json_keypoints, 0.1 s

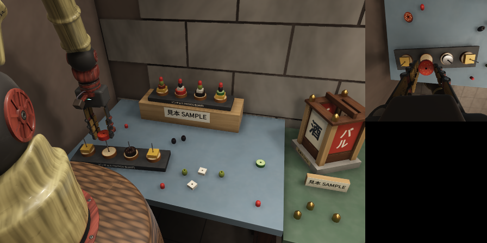R 503 274 127, 0 1 -100, 20 -98 -1, 43. Base. Camera -76 -282 685, 75 32 -58, 36 -93 -5
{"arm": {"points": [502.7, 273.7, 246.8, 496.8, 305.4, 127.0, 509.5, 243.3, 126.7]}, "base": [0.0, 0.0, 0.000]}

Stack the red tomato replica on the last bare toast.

{"arm": {"points": [502.7, 273.6, 245.7, 497.2, 303.6, 125.8, 509.1, 245.1, 125.5]}, "base": [0.2, 0.0, 0.000]}
